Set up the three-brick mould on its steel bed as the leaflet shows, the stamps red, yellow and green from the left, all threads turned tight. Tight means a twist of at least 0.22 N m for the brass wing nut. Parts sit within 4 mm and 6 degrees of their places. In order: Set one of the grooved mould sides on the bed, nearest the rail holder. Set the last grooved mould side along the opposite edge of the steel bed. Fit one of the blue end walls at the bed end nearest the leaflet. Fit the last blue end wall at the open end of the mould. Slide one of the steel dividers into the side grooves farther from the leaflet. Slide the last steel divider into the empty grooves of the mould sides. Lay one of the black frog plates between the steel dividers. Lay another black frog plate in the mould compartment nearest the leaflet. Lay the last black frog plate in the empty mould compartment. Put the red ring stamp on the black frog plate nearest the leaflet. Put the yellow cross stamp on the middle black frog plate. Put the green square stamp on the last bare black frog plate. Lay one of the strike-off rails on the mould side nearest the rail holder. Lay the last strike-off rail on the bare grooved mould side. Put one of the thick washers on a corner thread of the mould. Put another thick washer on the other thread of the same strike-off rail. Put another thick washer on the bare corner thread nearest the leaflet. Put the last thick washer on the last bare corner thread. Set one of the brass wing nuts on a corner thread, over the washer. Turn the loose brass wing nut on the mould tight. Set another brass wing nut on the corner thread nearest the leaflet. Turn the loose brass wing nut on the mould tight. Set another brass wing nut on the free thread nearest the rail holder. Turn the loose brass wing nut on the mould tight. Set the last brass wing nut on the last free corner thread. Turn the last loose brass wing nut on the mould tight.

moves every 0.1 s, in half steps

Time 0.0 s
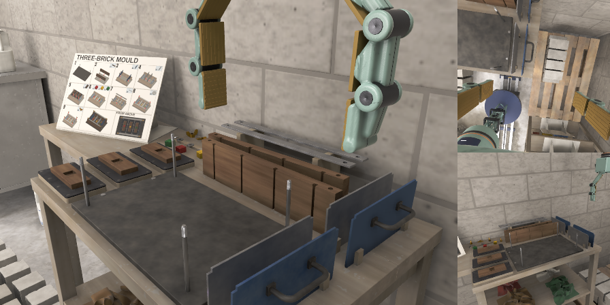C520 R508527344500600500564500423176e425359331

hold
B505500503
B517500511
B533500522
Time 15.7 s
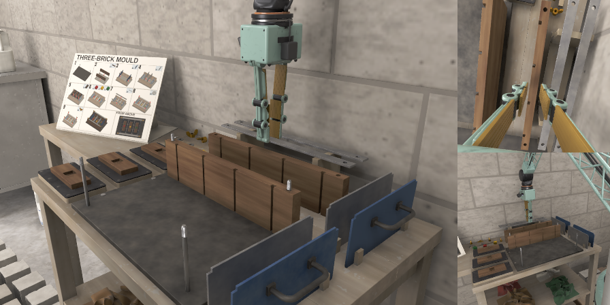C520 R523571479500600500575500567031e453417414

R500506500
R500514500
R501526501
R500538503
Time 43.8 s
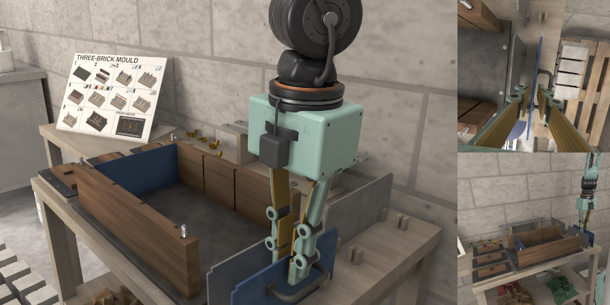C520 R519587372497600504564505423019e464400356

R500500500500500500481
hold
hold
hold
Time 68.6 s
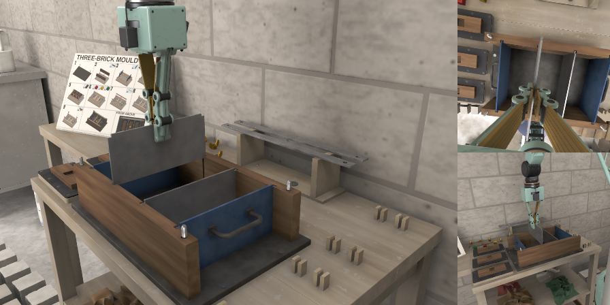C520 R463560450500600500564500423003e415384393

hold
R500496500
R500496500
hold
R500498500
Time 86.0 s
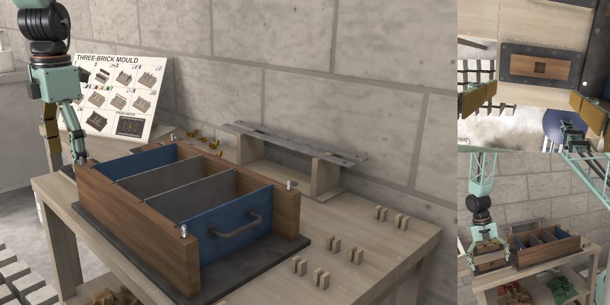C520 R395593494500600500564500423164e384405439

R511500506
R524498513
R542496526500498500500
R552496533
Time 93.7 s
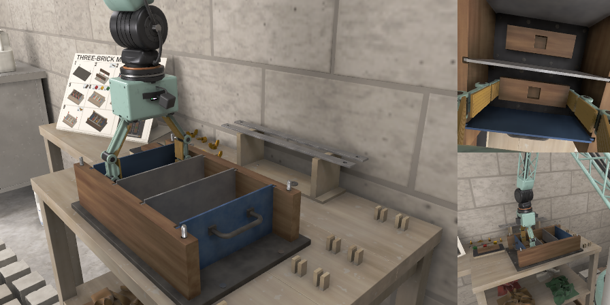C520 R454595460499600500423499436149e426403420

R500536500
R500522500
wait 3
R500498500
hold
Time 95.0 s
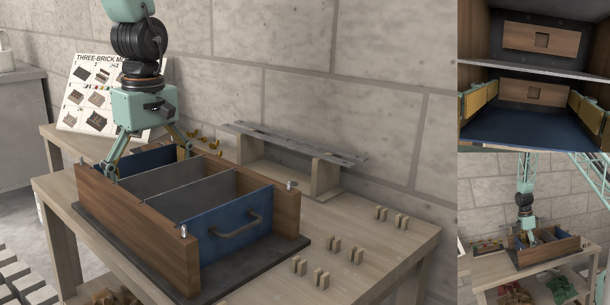C520 R455600460500600500423500436159e428407423

R500496500
R499486499
R499468499
R500442500
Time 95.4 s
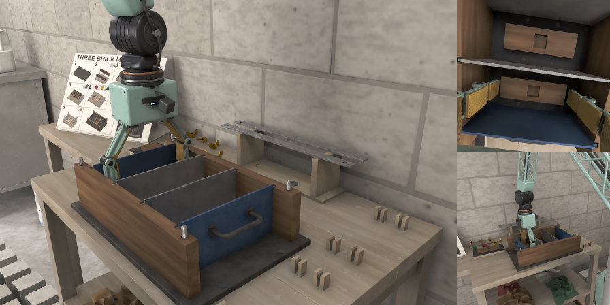C520 R454596460500600500423500436157e427405421

R501418501
R500400500
R500394503500498503500
R499394510500492503500
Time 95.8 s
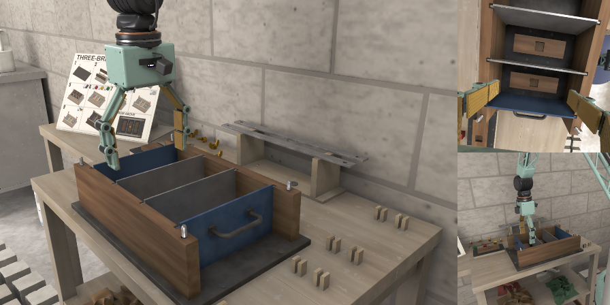C520 R454575460499600501424500435157e418393409

R500408523499480501503
R497432545497460500503
R495458566497446500500
R495482586500440500500
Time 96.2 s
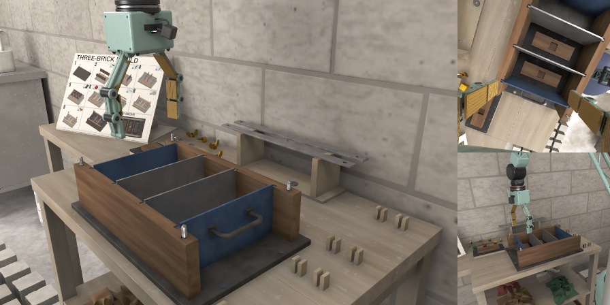C520 R454562470500600500446500416160e411388405

R493498602501440501500
R492512609501446501500
R492522612500450500500
R493528610503450500500
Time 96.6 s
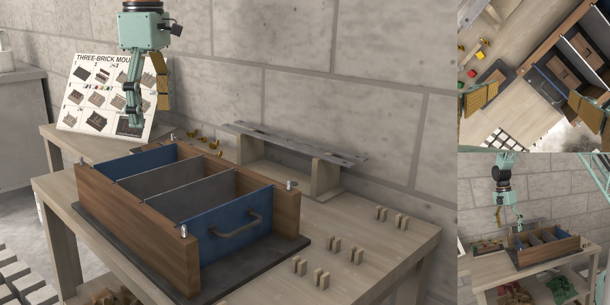C520 R452564492499600498482498402160e412396418

R493530610504450499503
R492532609506452500500
R491536607506452500505
R493544605504450499500
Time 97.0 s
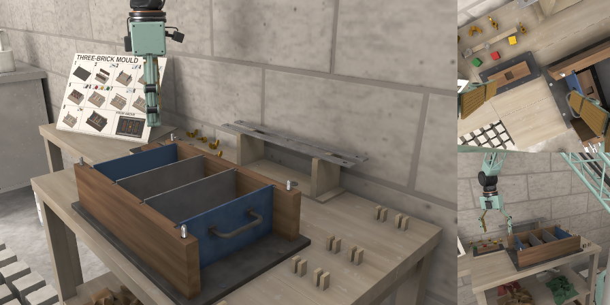C520 R451571514499600498517498401165e412407433

R493552599504448499500
R494562590506444500500
R495572572506444500500
R498576549506452500500
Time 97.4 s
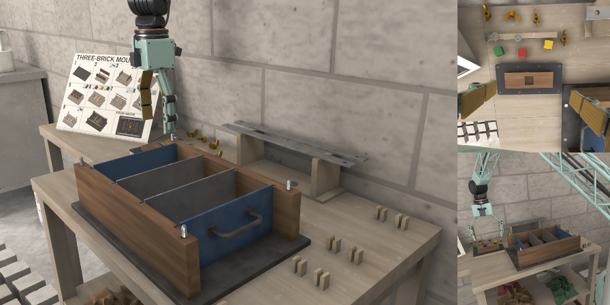C520 R449583531499600498553499415165e413422448

R498570530504466499500
R500554511
R499534504
hold
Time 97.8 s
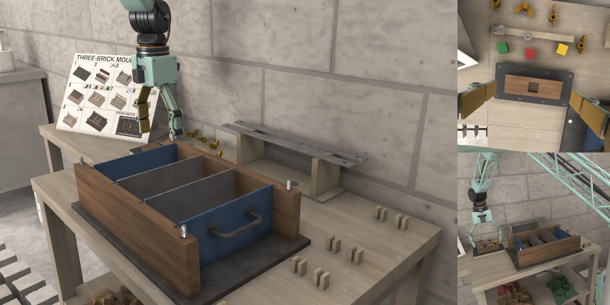C520 R449593533500600499562499421165e415429453

R500504500503500500500
hold
hold
R500512500
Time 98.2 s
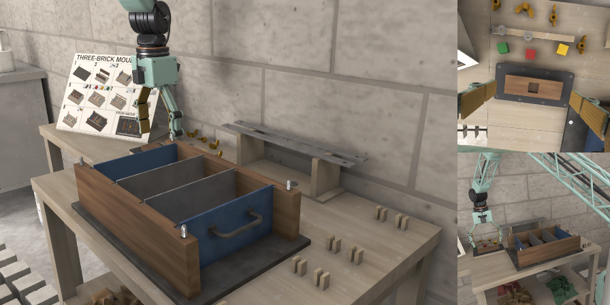C520 R449593533500600500562500421165e415429453

R499524499
R499538499
R499540501
R500534500
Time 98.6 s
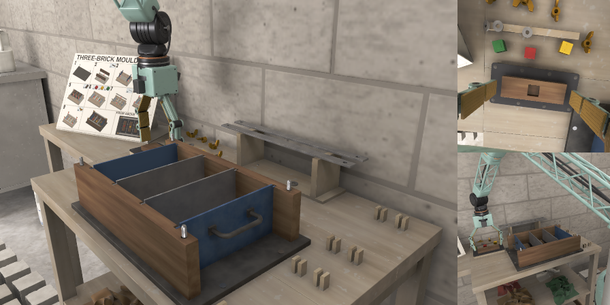C520 R449599533500600500562500421165e416433456

R500528500
hold
R500506500
hold
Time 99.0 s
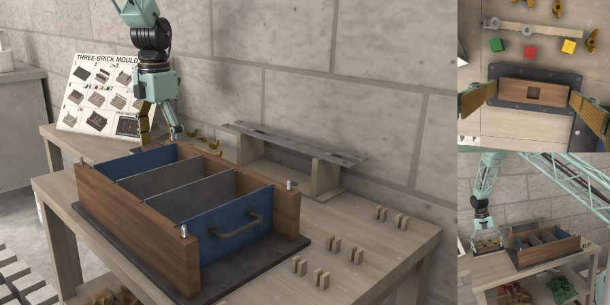C520 R449603533500600500562500421165e416435457

R500500500500500500476
hold
hold
hold
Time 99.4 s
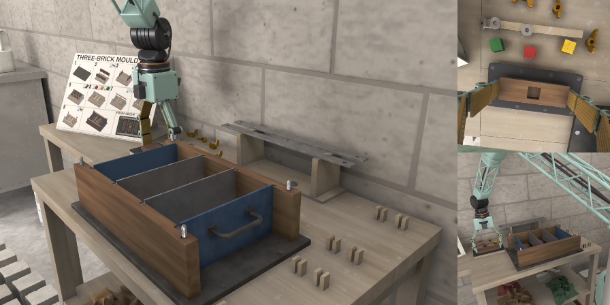C520 R449603533500600500562500421150e416435457

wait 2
R500498500
R500486500
R500470500
R500440500
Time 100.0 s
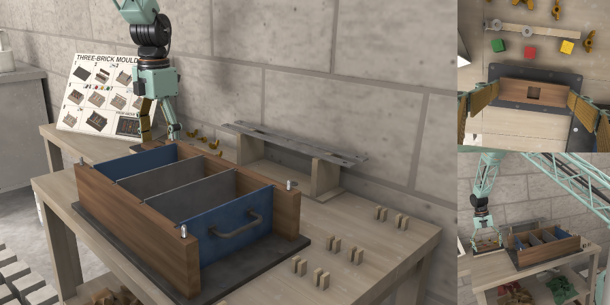C520 R449599533500600500562500421149e416433456

R500414500
R500392500
R501388499
R504400490499506501500
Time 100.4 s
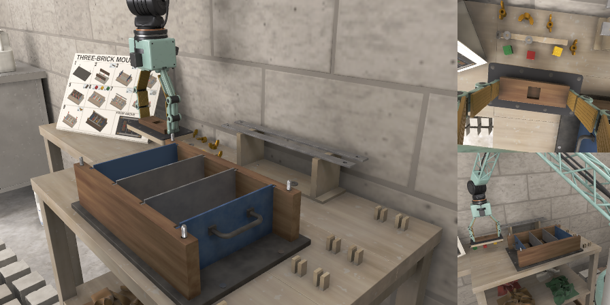C520 R449581533500600500562500421149e413422449

R507418479499516501500
R513436462500526500500
R519448445500534500500
R526460427499538501500
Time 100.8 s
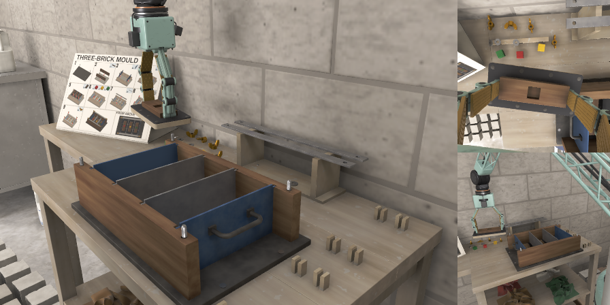C520 R451567526500600501547500412149e412412439

R530472414499538501500
R535484401497536500500
R536492394497534500500
R538498390496534501500
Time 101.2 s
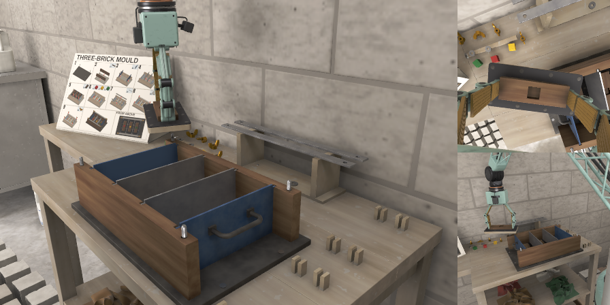C520 R459564504500600502520502402149e415403426

R536502391496536501500
R538504390496538501500
R538502390496538499500
R539502391496538499500
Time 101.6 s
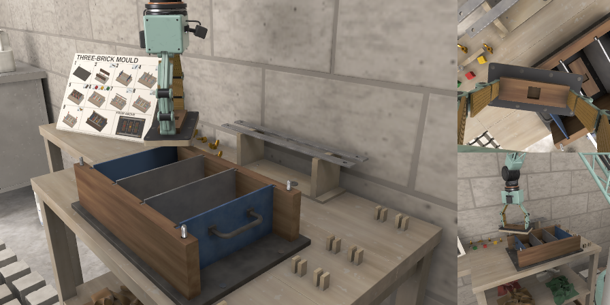C520 R467565481500600502492502400149e419396414

R536502391494538500500
R536504391496538501500
R536504391497536500500
R538504390497536500500
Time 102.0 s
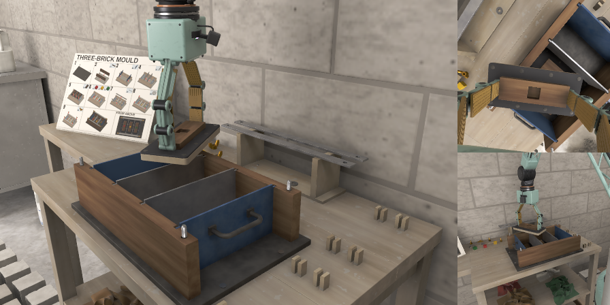C520 R475566459500600502466502406149e424392402

R538502393496536499500
R536502391494534500500
R536504391494528500500
R538506393497526500500
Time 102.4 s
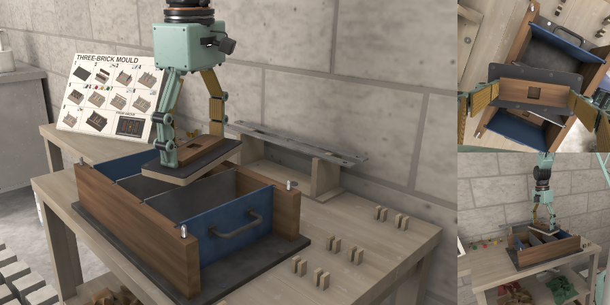C520 R482567437499600501445501417149e428389391

R538508396497528500500
R532510407496534499500
R526512427494534500500
R515512455494528500500
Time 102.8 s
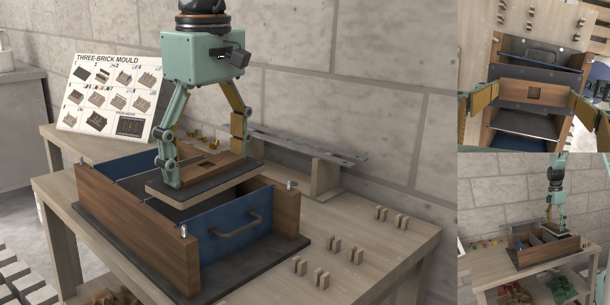C520 R489570419499600502427500432149e434387381

R509510480496518499500
R503506494
R500500500499502499500
R501498501
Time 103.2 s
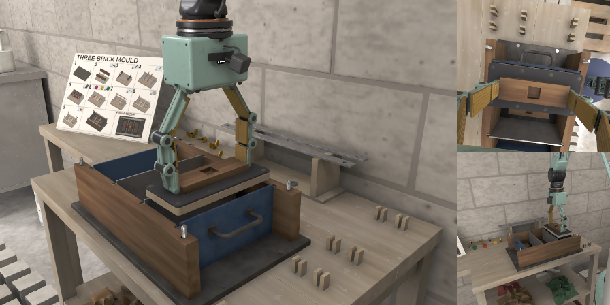C520 R489571418500600500423500436149e435388381

hold
hold
hold
R500500500
R500502500
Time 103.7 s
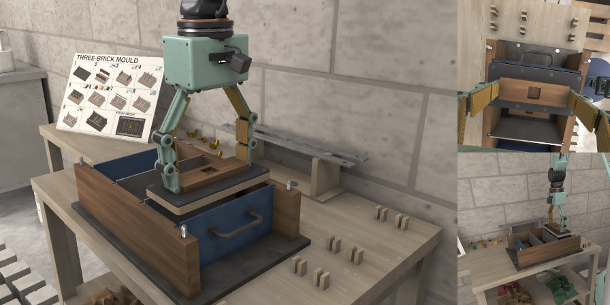C520 R489571418500600500423500436149e435388381

R500504500
R499506501
R499506501
R500506500
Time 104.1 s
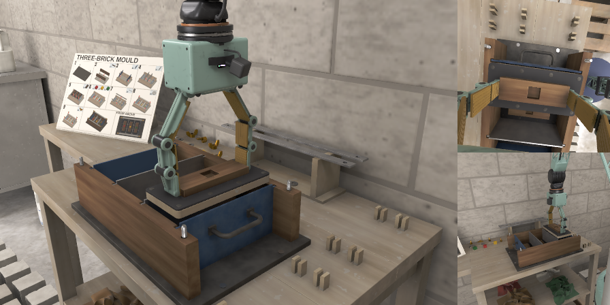C520 R489573418500600500423500436149e436389382

R500506500
R500508500
R500510500
R499510499
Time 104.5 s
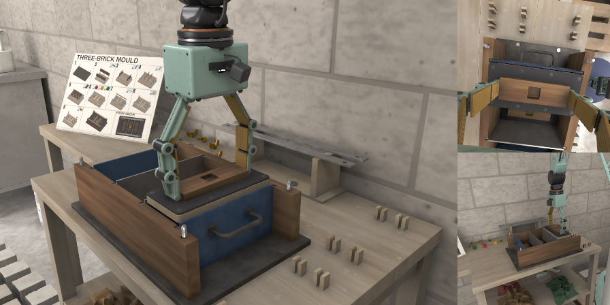C520 R489574418500600500423500436149e437390383

R500510500
R500508500
R500508500
R499510499
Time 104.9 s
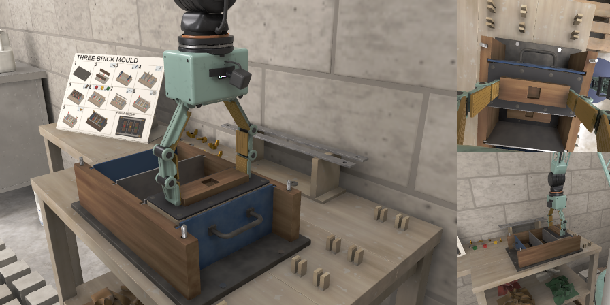C520 R489577418500600500423500436149e439391384

R500510500
R500508500
R500504500
hold
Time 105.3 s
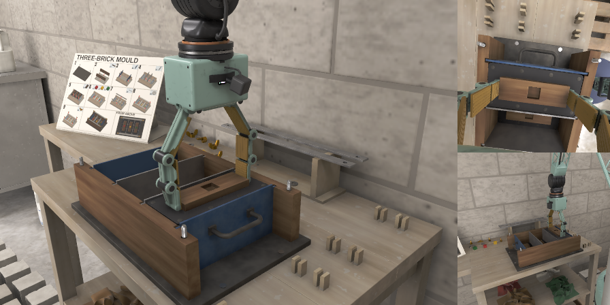C520 R489579418500600500423500436149e440393385

hold
hold
R500508500
R500522500
R500538500
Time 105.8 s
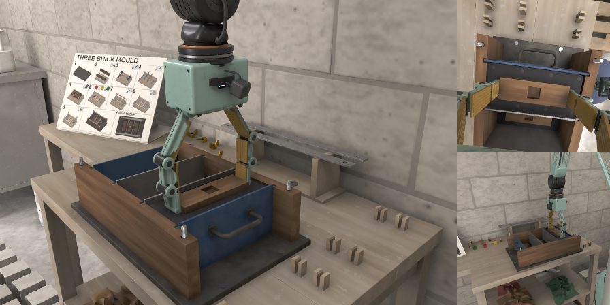C520 R489582418500600500423500436149e442394386

R499546499
R500550500
R500552500
R500550500
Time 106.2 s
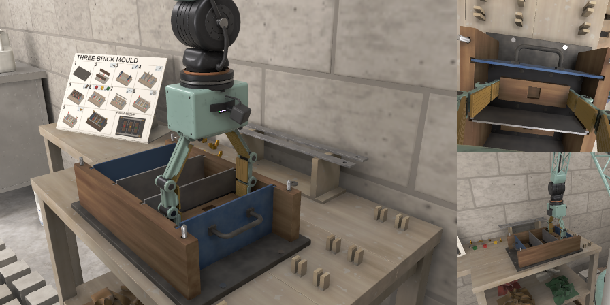C520 R489592418500600500423500436149e449400391

R499546499
R500534500500500500500
R500522500
R500508500
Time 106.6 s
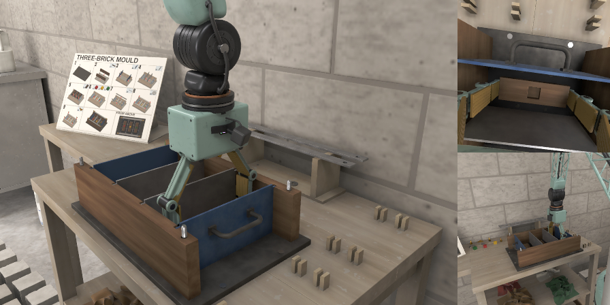C520 R489600418499600500423500436150e454406394

hold
hold
R500498500
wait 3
R500500500500500500510
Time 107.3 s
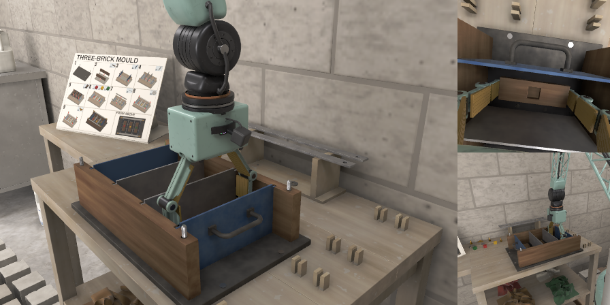C520 R489600418500600500423500436149e454406394

R500500500500500500507
hold
hold
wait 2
R500496500
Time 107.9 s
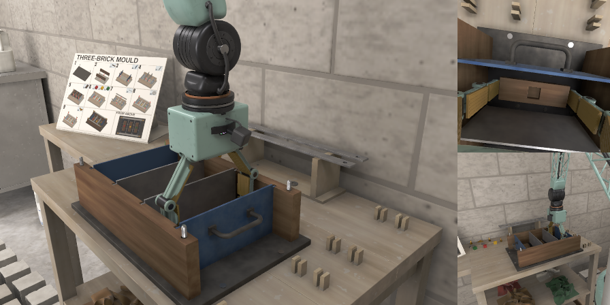C520 R489600418500600500423500436157e454406394

R500484500
R500464500
R500434500
R500408500
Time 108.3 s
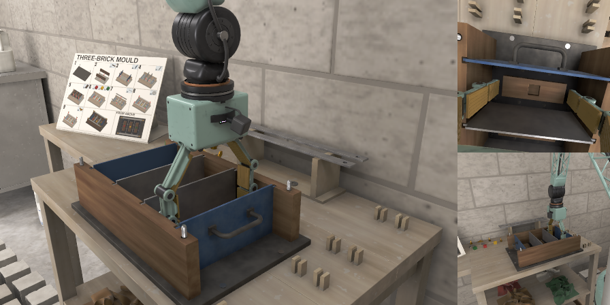C520 R489593418500600500423500436157e449401391

R500390500
R500384503
R500382506
R497390520500502503486
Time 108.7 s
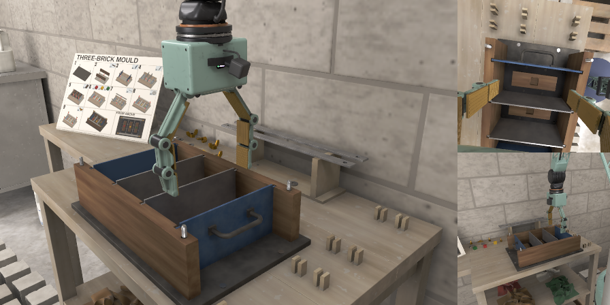C520 R489573418500600501423501436157e434387381

R491408551
R484434583501500504477
R479466607501500504500
R479492616503500506492
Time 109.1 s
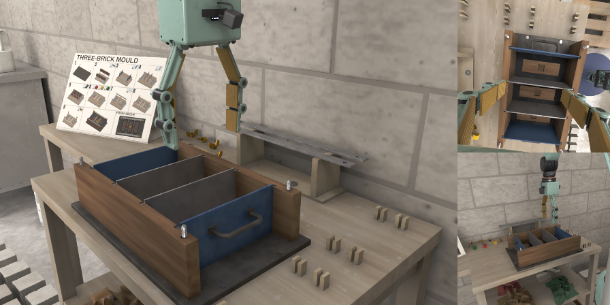C520 R486555433499600501423500437132e424383382

R479512621504500504500
R478520620506500503490
R476522619
R476524619506500503490
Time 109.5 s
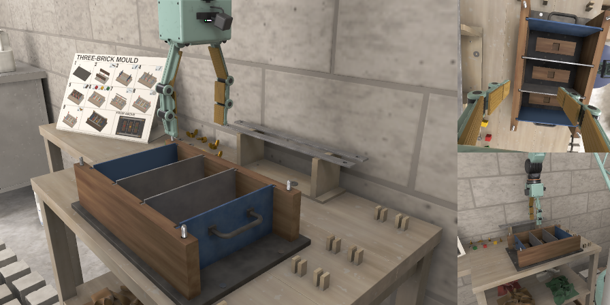C520 R482557456497600502422499437114e425389396

R476524619
R478526617508502503490
R476524619
R478524617508500503490
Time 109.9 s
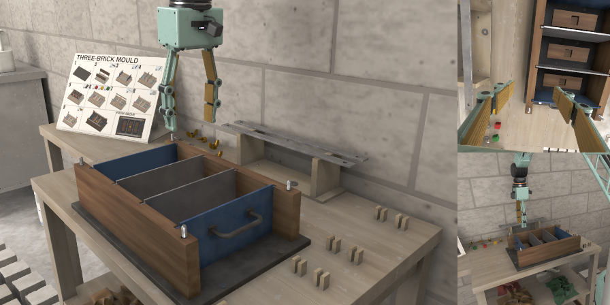C520 R477562480496600503422499438095e426397410

R476526619
R478526617507500501490
R476526619507502501500
R476524619508502503491
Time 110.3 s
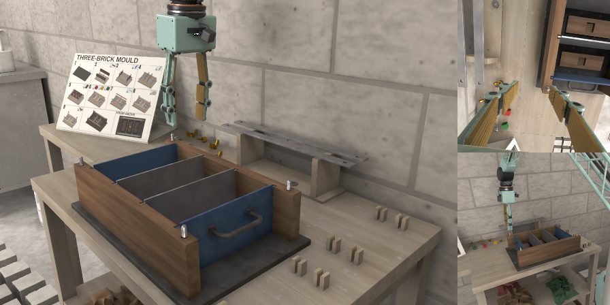C520 R472566504494600505422499438077e426407425

R478526620
R479528619507500501491
R478532617507500501500
R478540614507502501488
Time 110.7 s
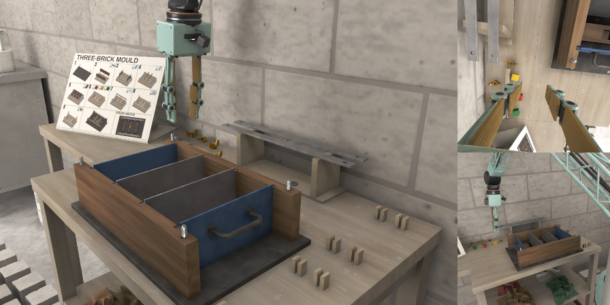C520 R468571527493600506422498438060e425419439

R478554609507502501500
R481570595507502501489
R485584571508500503500
R491582545
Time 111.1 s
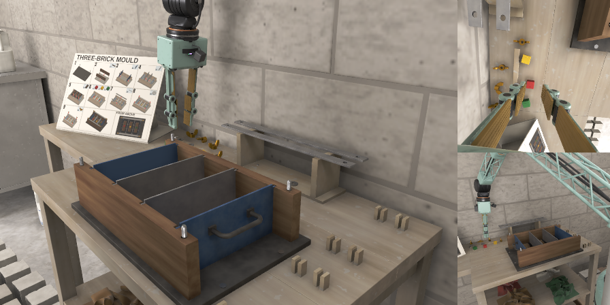C520 R464583546491599507421498438040e426434452

R496566521
R497540508
R500518500
hold
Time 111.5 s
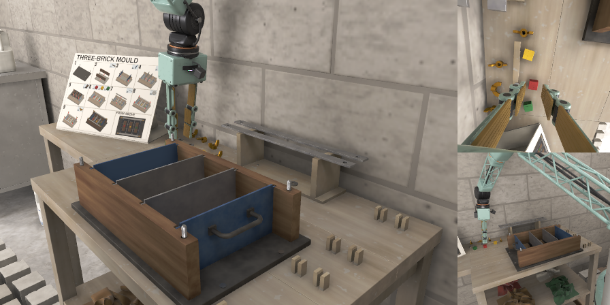C520 R463593549491599510421499438040e427440456

hold
hold
R499510501
R497520503501502499500
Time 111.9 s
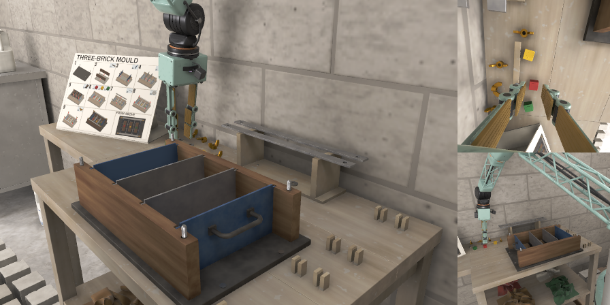C520 R463593549491599510421499438040e427440456

R494532506
R494536506
R497532506
R499524504
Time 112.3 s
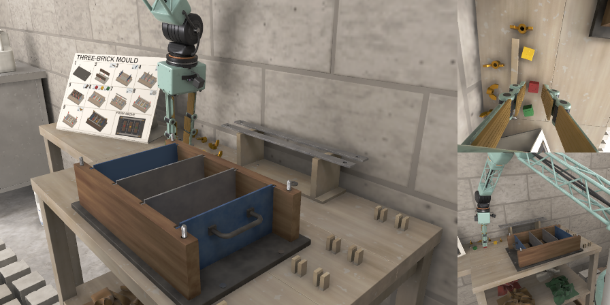C520 R463600550492599511421500439040e427443458

R499510501
hold
hold
R500500500500500500476
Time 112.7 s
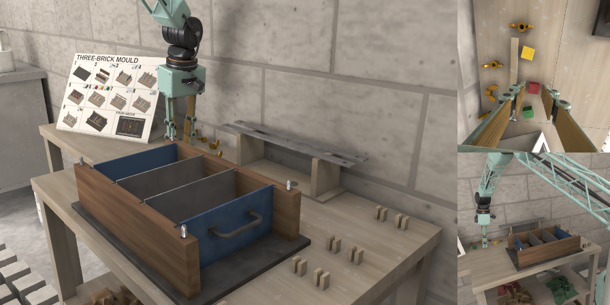C520 R462601550492599511421500439040e427444458

hold
hold
hold
hold
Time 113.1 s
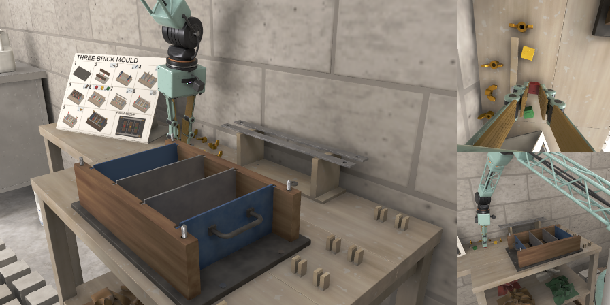C520 R462601550492599511421500439024e427444458

hold
R500498500
R500486500
R500470500
R500442500
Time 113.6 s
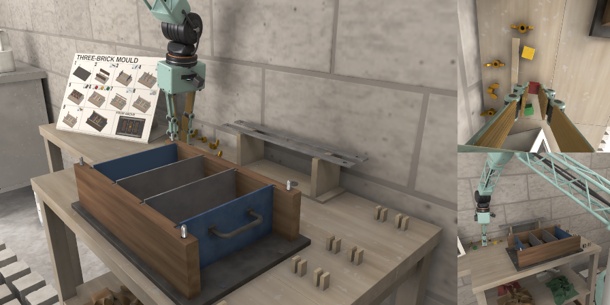C520 R462597550492599511421500439024e427443458

R500418500
R499400487
R497396472
R496410445
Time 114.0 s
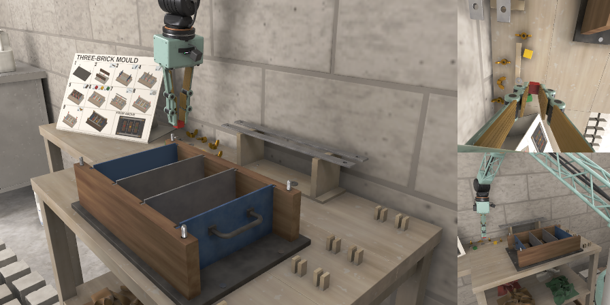C520 R462578546492599512421501439024e424431450

R492426421497498503500
R492448401
R491464391
R488478388
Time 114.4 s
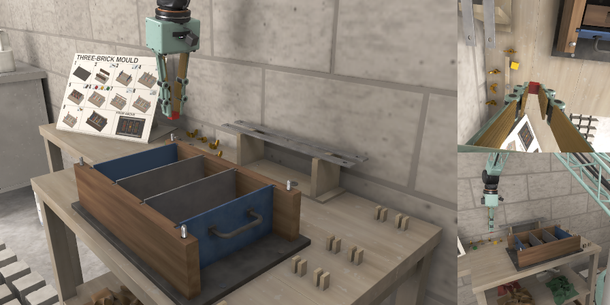C520 R460567526492599513421501439024e421414436

R488486385496498501500
R490490384
R490490384
R490490384
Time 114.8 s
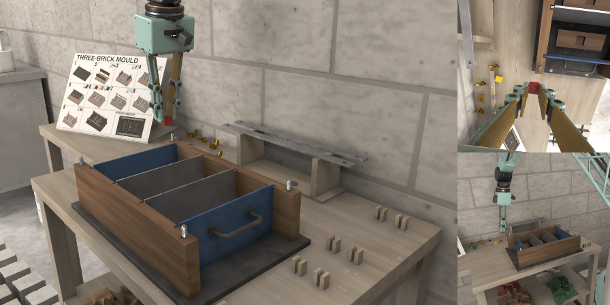C520 R458565503492599513422502438024e419401421

R488492383494498503500
R488494383
R488498385
R488508385496498501500
